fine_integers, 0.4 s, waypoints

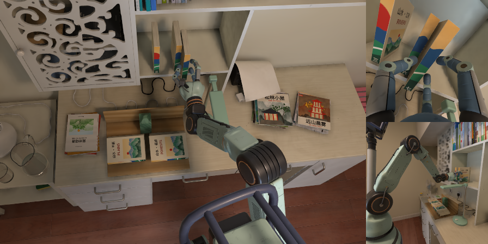R 679 4 424, 97 -23 -1, -23 -97 2, 44, tips 0 -31 147, 26 15 146, -26 15 146. Base. Camera 33 375 1457, 38 -23 -90, -37 -92 8
67916,402,42401,20987,-2242,20781,4444,0,-3094,14689,2557,1548,14634,-2568,1518,14622,0,0,0

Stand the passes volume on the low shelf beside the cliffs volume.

64689,180,42861,21240,-3203,19798,4494,0,-3151,14692,2636,1613,14569,-2575,1531,14618,7,-9,3
